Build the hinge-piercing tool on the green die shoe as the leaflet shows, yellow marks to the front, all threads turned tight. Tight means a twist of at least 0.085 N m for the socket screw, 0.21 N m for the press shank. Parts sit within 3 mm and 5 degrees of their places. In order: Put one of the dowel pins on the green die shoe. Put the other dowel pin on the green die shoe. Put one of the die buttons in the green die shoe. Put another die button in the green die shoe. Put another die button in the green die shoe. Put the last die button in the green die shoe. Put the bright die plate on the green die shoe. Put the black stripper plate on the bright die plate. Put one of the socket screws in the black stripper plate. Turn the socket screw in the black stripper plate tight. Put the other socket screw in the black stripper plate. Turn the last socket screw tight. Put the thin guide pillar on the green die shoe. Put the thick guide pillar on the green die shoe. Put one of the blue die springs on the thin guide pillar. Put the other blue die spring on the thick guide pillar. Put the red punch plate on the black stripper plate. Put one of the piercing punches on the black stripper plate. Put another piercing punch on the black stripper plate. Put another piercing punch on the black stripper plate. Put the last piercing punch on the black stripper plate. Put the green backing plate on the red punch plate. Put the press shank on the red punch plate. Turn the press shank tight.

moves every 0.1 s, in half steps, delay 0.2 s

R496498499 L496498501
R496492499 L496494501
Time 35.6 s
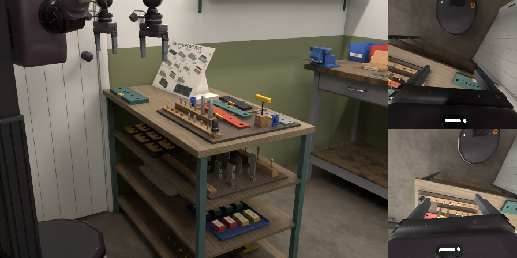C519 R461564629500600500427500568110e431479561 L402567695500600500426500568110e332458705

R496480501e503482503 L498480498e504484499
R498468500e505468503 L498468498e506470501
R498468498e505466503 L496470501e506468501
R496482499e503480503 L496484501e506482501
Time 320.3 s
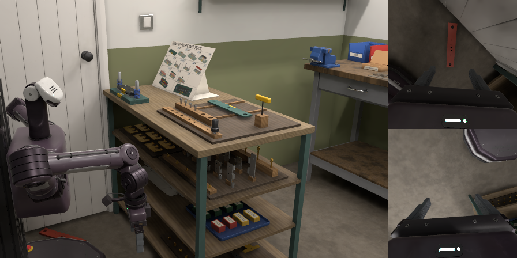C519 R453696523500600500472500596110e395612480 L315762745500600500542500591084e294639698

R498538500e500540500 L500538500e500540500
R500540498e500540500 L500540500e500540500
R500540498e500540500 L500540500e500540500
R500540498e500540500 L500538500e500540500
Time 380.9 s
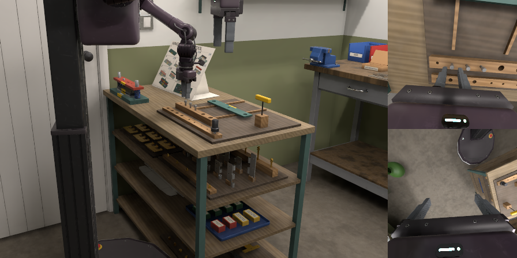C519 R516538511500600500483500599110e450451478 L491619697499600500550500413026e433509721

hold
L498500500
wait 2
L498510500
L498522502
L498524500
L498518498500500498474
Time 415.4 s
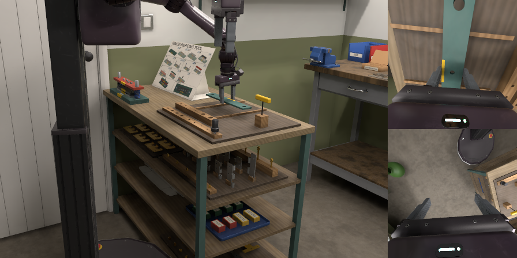C519 R516538510500600500483500599110e449451477 L537622703504600503418505443050e473508705

L406478546498440500500
L403482549498442500500
L402482547498442500500
L400480546500440502500
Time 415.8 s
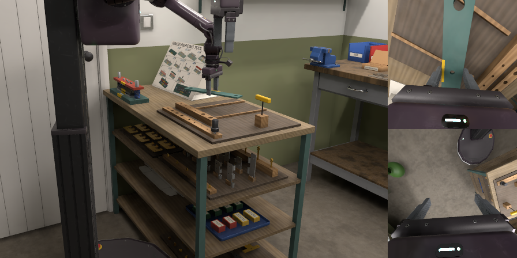C519 R516538511500600500483500599110e449451477 L517617713503600503451504413050e454505716

L404480545500442500500
L404480545498442500500
L400480548498440500500
L402480547500442500500
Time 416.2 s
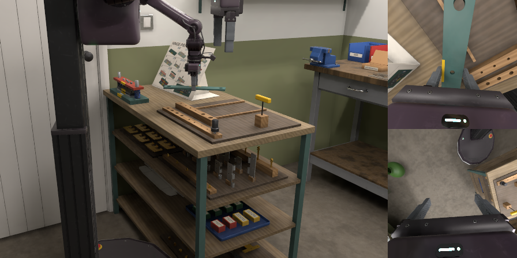C519 R516538511500600500483500599110e450451477 L496614724501600503496503400050e433503721

L404480545500442502500
L404480545498440502500
L404480545498442500500
L402480545500442500500e427494484
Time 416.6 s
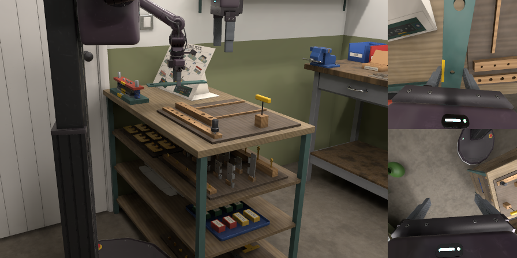C519 R516538511500600500483500599110e450451478 L474611735499600502542502409050e414500721

L404480545502440500500e430496479
L402480545500440500500e435498476
L402478547500442498500e437498476
Re504498501 L404480545502442498500e445498476
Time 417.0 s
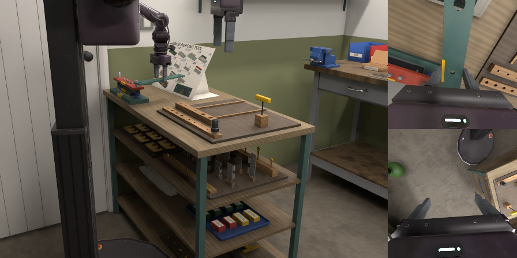C519 R516538511500600500483500599110e450451478 L453608746499600501579502438050e398499716

L404480545502440500500e451498474
L404480547500440500500e462502476
L404478547500442500500e467502481
L404480547500442500500
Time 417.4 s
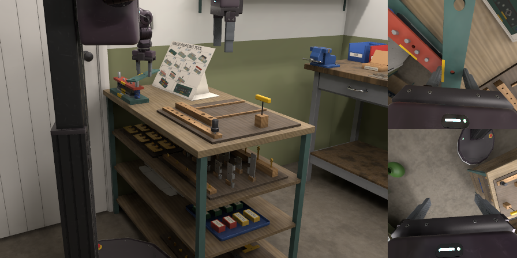C519 R516538511500600500483500599110e450451478 L432605757499600500598501481050e386499711

L404480545502440500500
L407480544502442500500
L413484541500446500500
Re504500501 L428496533500456500500e504516501
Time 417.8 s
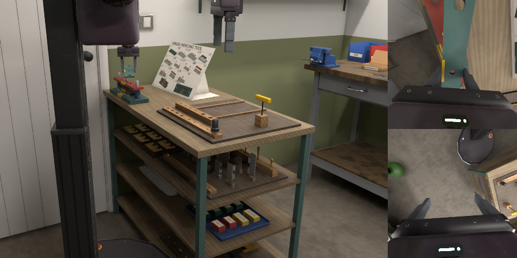C519 R516538511500600500483500599110e450451478 L411602767500600500596500526050e382499708

L448510524502468500500e505520505
L472516511502484500500
L488512503
L498502498
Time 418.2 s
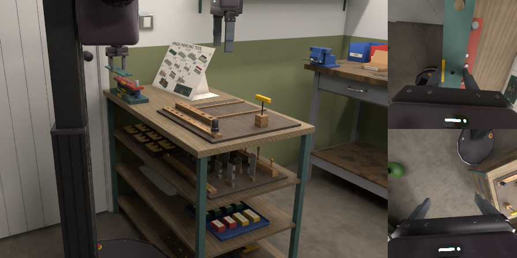C519 R516538511500600500483500599110e450451478 L399605773500600500586500550050e383502708

hold
hold
L497492497
hold
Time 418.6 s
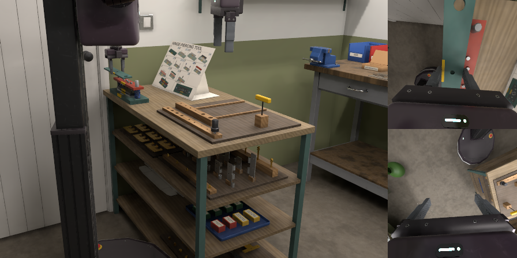C519 R516538511500600500483500599110e450451478 L399607773500600500587500550050e383503709

hold
L501492496
L501492494
hold
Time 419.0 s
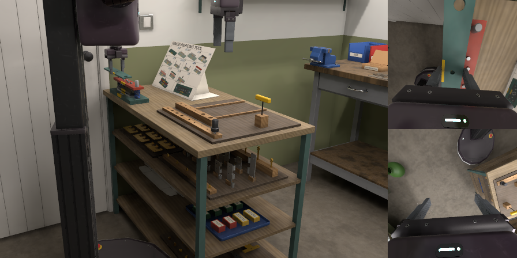C519 R516538511500600500483500599110e450451478 L399607773500600500587500550050e383503709

hold
hold
L514494497
L530496497
L545496498
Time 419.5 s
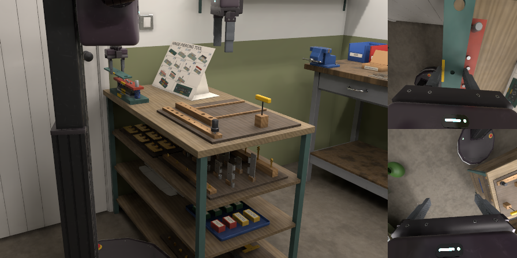C519 R516538511500600500483500599110e450451478 L400607773500600500587500550050e383503709

L547496499500498502500
L543496498
L530498497
L514502497
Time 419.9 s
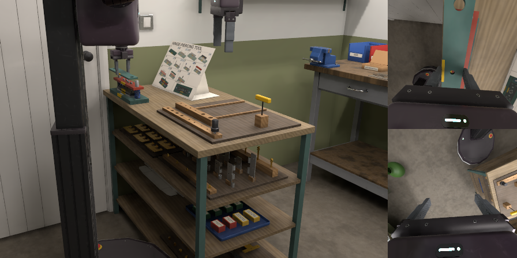C519 R516538511500600500483500599110e450451478 L409608773499600500586501551050e388503711

L503504497
L499502496
L499504496
L501510496
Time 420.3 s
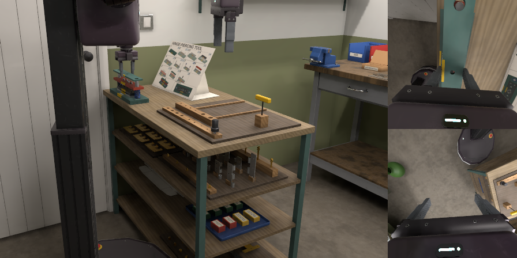C519 R516538511500600500483500599110e450451478 L412610773499600500586501551050e389504712

L500516498
L498514498e509512502
L498508498
L497500497
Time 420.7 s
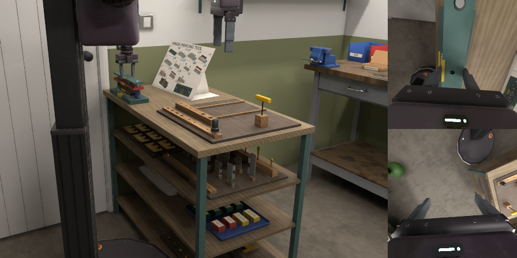C519 R516538511500600500483500599110e450451478 L412614773499600500586501550050e391506713

hold
hold
hold
hold
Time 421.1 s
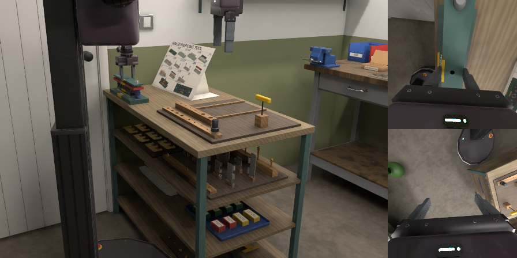C519 R516538511500600500483500599110e450451478 L412616773500600500586500550050e392506713

L499498496502500500516
hold
hold
L498498498
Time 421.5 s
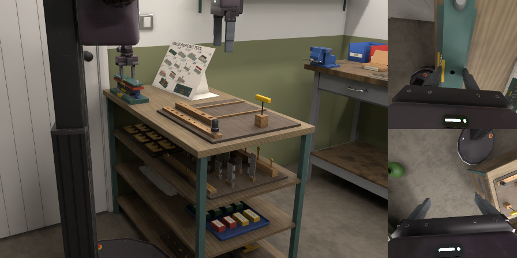C519 R516538511500600500483500599110e450451478 L412616773500600500586500550050e391506713

hold
hold
L500496498
L499478496
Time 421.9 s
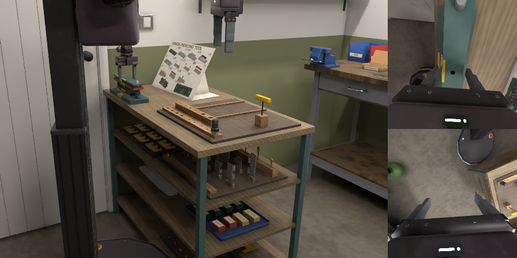C519 R516538511500600500483500599110e450451478 L412616773500600501586500550066e391506713

L499460494500500500472
L506448482500498500500
L519446467
L538468440500496500500
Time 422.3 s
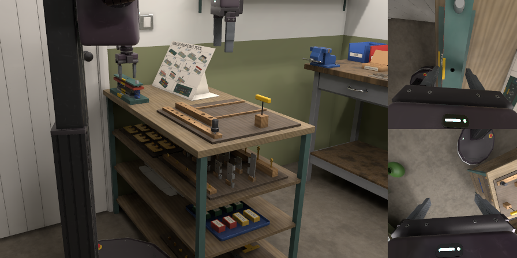C519 R516538511500600500483500599110e450451478 L412610773500600501586500551066e387504711

L554492414498492500500e466510475
L563504399498492500500e470516476
L567506396500492498500e477512481
L568506396500492498500e487508489
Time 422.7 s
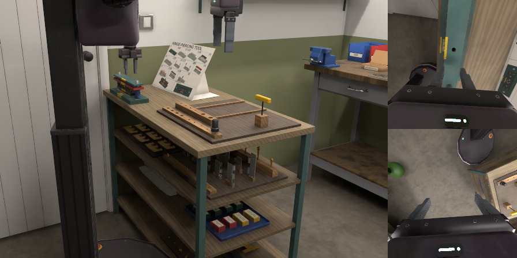C519 R516538511500600500483500599110e450451478 L422605758499600500584500554038e380504706

L568504396500492500500e500510498
L566504395498492500500e507512505
L567506396498492498500e522498517
L567506396500492500500e538486530
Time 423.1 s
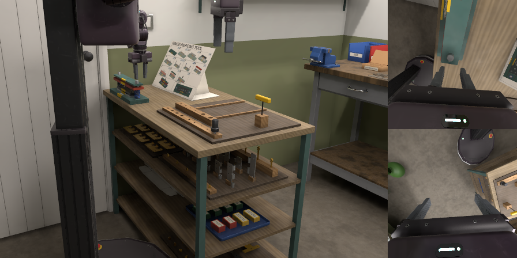C519 R516538511500600500483500599110e450451478 L438606735499600501581500559038e379507705

L567506396500492500500
L567504396500492498500e569484542
L567504398500492498500e594470550
L567506396498490500500e618476551
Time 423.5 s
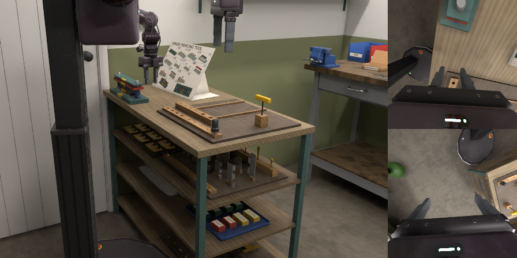C519 R516538511500600500483500599110e450451478 L453608713500600501577500564038e390503713

L568506394498490500500
L568506394500492498500
L567504396500492498500
L565504397498492500500
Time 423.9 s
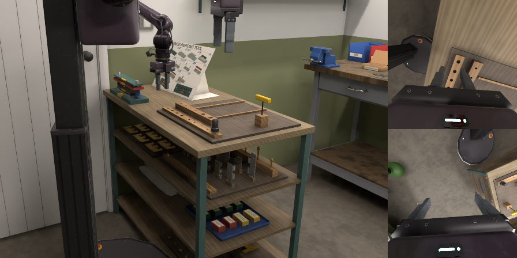C519 R516538511500600500483500599110e450451478 L468610690499600501572500569038e418501721

L567504396498492500500
L567506396500490500500e650514464
L567506396500490498500e640514447
L568504396500492498500e626520434
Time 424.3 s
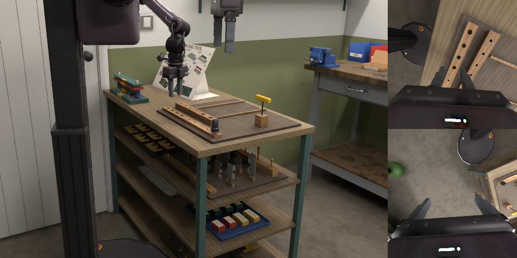C519 R516538511500600500483500599110e450451478 L483611667499600500568500573038e451504717

L567504396500492500500e616520424
L565504397500492500500
L565506397500492498500
L565506399500492498500e579514406
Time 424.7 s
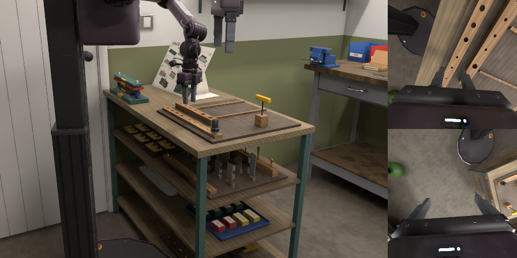C519 R516538510500600500483500599110e450451478 L499613644499600501563500578038e477508701

L564504401500492500500e570506402
L558502413500494498500e553506410
L547504426498494498500
L532502450
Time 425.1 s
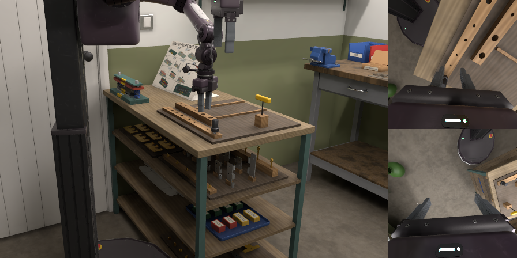C519 R516538510500600500483500599110e450451477 L514614621500600501558500582038e492511680

L518500471500498500500
L509500488
hold
hold
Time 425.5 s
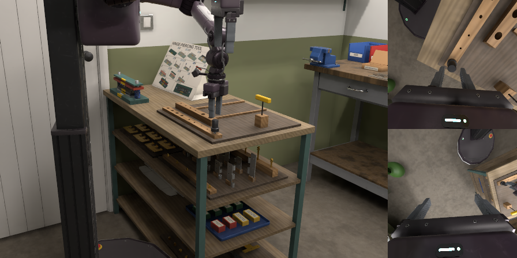C519 R516538510500600500483499599110e450451478 L520615611499600501556500583038e495513672

L497498503
L497500503
L497512503
L495524503
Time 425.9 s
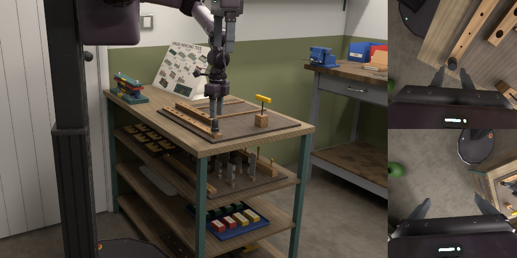C519 R516538510500600500483499599110e450451478 L520615611500600500556500583038e495513672

L494530501
L498530500
L498528502
L496522501500500498462
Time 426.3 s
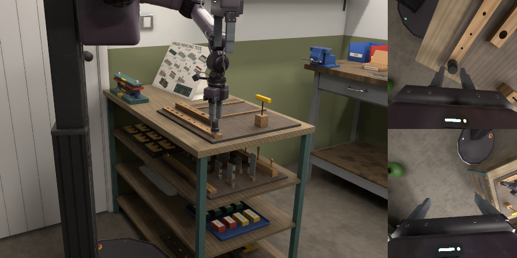C519 R516538510500600501483499599110e450451477 L520620611500600501556500583038e495516671

L498512500
hold
hold
hold
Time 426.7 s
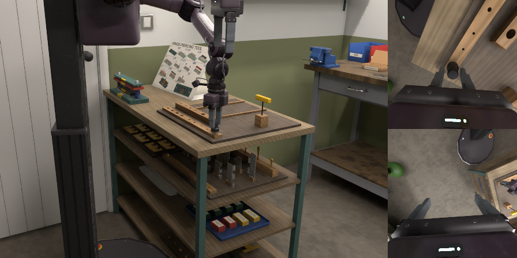C519 R516538510500600501483499599110e450451477 L520624611500600500556500583038e495518670

hold
L496496501
L496486501
L498472502
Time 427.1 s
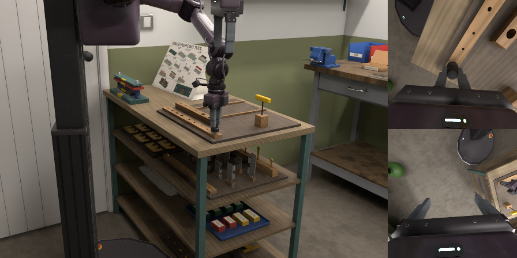C519 R516538510500600501483499599110e450451477 L520624611500600500556499583024e494518670

L497460503e504476507
L492452510500498500500e501474514
L477454534500486500500e489476542
L461462560498472500500e473480570
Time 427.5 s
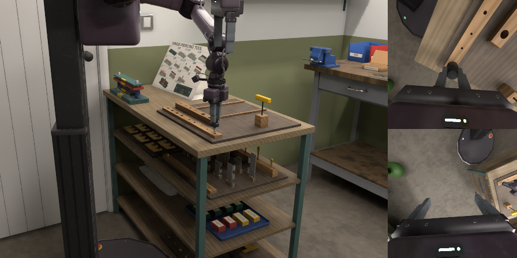C519 R516538510500600501483499599110e450451477 L519617612500600501555499583024e495514673

L442472585498462500500e455488588
L433478602500456500500e440488596
L428482605500454502500e428486597
L430482604500452502500
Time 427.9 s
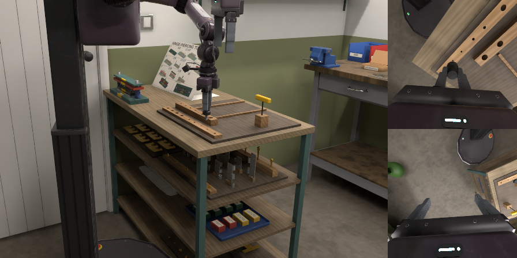C519 R516538510500600501483499599110e450451477 L508610629501600500531500595024e485510692

L429484602500452500500
L429484602500454500500
L429484602500454502500
L430484604500454500500
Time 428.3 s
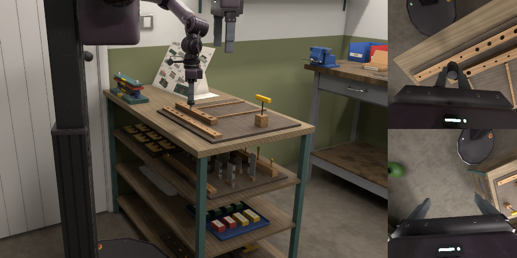C519 R516538510500600501483499599110e450451477 L493607652500600500495500600024e462507712

L430484604500454500500
L429482602500454502500
L429482602502454502500
L429482602502454500500
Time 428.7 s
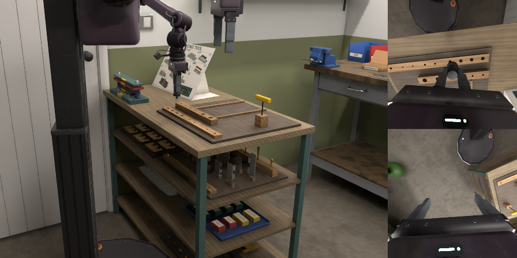C519 R516538511500600501483499599110e450451477 L478603675500600499460501592024e430503722

L429482602500454500500e357480477
L429482602500452500500e373486466
L431484602500452500500e392492459
L432484604502454502500e414492456
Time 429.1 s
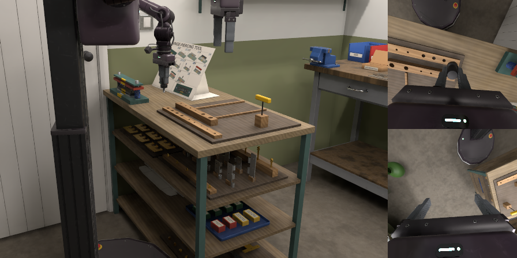C519 R516538511500600500483500599110e450451478 L462600698500600499430501572024e398498717

L431482602502454502500e429492459
L429482602500454500500e440492461
L431482602500454500500e456492469
L429482601500454502500e470494478
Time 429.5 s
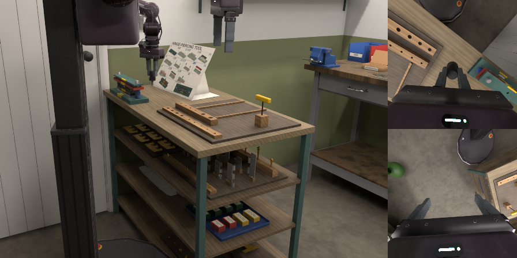C519 R516538511500600500483500599110e450451478 L447596721500600500410500543024e381497707

L431482602502454502500e482498486
L431484602502454500500e490496492
L429482601500454500500e502480502
L429482601500454500500
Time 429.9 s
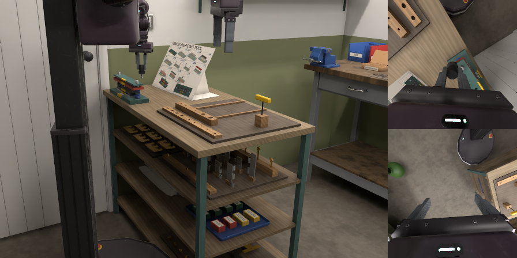C519 R516538511500600500483500599110e450451478 L432593744500600500400500508024e377496704

L433482600502454502500
L438488594502456502500
L449510573502464500500
L463532552502476500500
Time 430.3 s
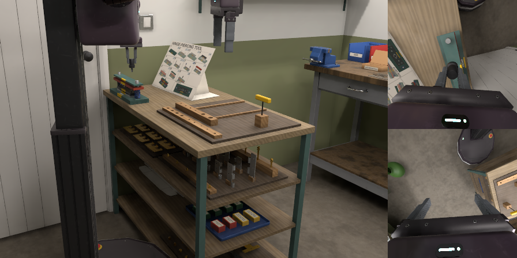C519 R516538511500600500483500599110e450451478 L417590766500600499404500473024e382494707

L480536527502488502500
L492528508e512522508
L497514497e502516500
hold
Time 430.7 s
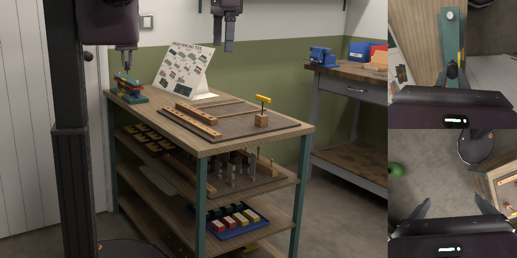C519 R516538511500600500483500599110e450451478 L412598774500600500407500462024e387497711

hold
hold
L500506498500488500500
L500514498500476500500
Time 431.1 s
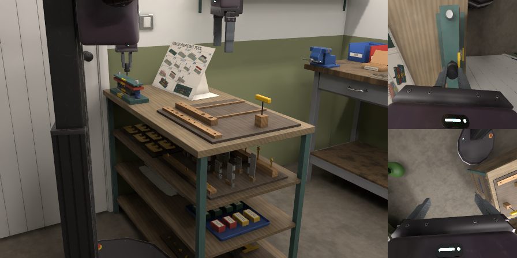C519 R516538511500600500483500599110e450451478 L412598773500600500407500462024e387498711

L502514500500482500500
L500512498500492500500
L497512497
L497514497
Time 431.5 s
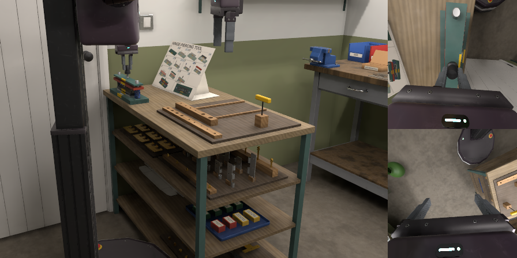C519 R516538511500600500483500599110e450451478 L412602774500600500413500451024e388500712

L498516498
L500516498
L500510498
hold
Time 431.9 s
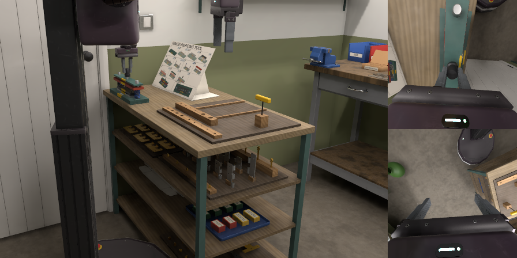C519 R516538511500600500483500599110e450451478 L412606774500600500413500451024e389501712

hold
hold
hold
hold
hold
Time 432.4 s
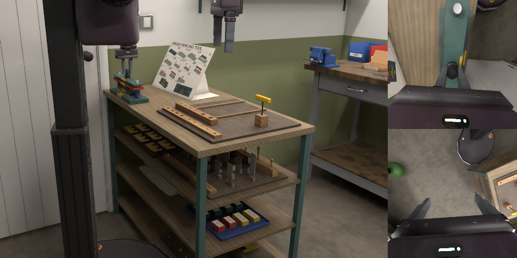C519 R516538511500600500483500599110e450451478 L412607773500600500413500451024e389501712

L498498498500508500500
L498498498500548500500
L498498498500594500500
L498498498500614500500
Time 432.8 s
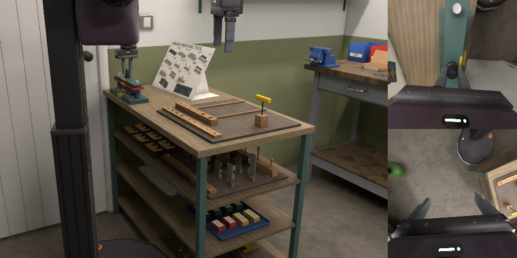C519 R516538511500600500483500599110e450451478 L412607773500600500409500457024e390500713

L498498498500616500500
L498498498500618500500
L496498499500618500500e513486505
L496498499500616500500
